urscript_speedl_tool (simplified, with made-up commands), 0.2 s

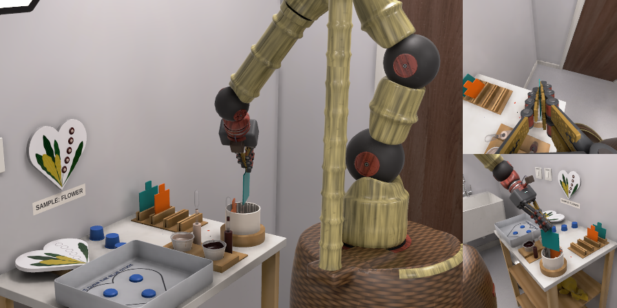R 42 562 1880, 14 72 68, 98 0 -20, 2. Camera 785, 0 28 96, 100 0 0

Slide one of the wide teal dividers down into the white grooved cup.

speedl(in_tool([-0.042, 0.000, 0.046, 0.00, 0.00, 0.00]), a=5)
rq_move(254)
